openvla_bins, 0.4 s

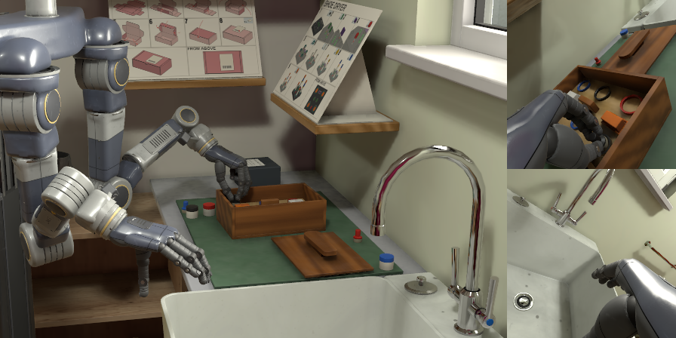R -136 194 1415, 33 92 19, 93 -29 -22, 96, tips 15 -12 123, 21 106 124, 4 106 125, -13 107 122, -28 104 102. L -47 69 2133, 15 98 9, -96 12 25, 5, tips 15 -36 124, 23 -55 125, 7 -56 125, -10 -43 56, -22 -42 51. Base. Camera 1557, 1 -96 -27

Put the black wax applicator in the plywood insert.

128 128 128 128 128 128 255 128 128 128 128 128 128 128 128 128 128 128 128 128 128 128 128 130 129 128 128 128 0 128 128 128 128 128 128 128 128 128 128 128 128 128 128 128 128 128 128
